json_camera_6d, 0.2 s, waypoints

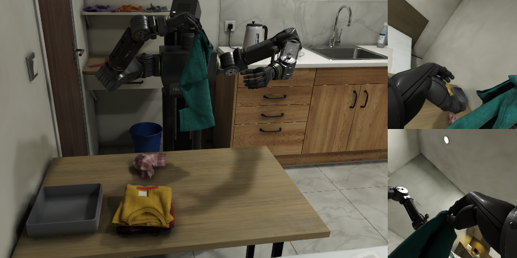R 14 -347 1213, 82 44 36, 54 -80 -27, 0, tips 17 38 102, 19 49 106, 4 44 105, -10 40 103, -23 42 92. L 186 -194 1249, -99 11 2, -3 -42 91, 59, tips 13 -4 104, 18 -75 105, 4 -75 105, -11 -76 102, -23 -75 92. Base. Camera 1489, 2 -91 -42
{"right": {"position": [0.014, -0.347, 1.213], "rotation": [-0.170, -0.418, 0.892, 0.541, -0.797, -0.270], "gripper": 0.000, "thumb": [0.017, 0.038, 0.102], "index": [0.019, 0.049, 0.106], "middle": [0.004, 0.044, 0.105], "ring": [-0.010, 0.040, 0.103], "little": [-0.023, 0.042, 0.092]}, "left": {"position": [0.186, -0.194, 1.249], "rotation": [-0.113, -0.900, -0.421, -0.027, -0.421, 0.907], "gripper": 0.059, "thumb": [0.013, -0.004, 0.104], "index": [0.018, -0.075, 0.105], "middle": [0.004, -0.075, 0.105], "ring": [-0.011, -0.076, 0.102], "little": [-0.023, -0.075, 0.092]}, "base": [0.000, 0.000, 0.000]}

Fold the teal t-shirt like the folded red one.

{"right": {"position": [0.014, -0.348, 1.213], "rotation": [-0.170, -0.418, 0.892, 0.541, -0.797, -0.270], "gripper": 0.000, "thumb": [0.016, 0.062, 0.089], "index": [0.016, 0.028, 0.097], "middle": [0.004, 0.037, 0.101], "ring": [-0.010, 0.040, 0.103], "little": [-0.023, 0.042, 0.092]}, "left": {"position": [0.179, -0.193, 1.245], "rotation": [-0.109, -0.900, -0.422, -0.014, -0.423, 0.906], "gripper": 0.058, "thumb": [0.013, -0.004, 0.104], "index": [0.018, -0.075, 0.105], "middle": [0.004, -0.074, 0.105], "ring": [-0.011, -0.075, 0.102], "little": [-0.023, -0.077, 0.091]}, "base": [0.000, 0.000, 0.000]}
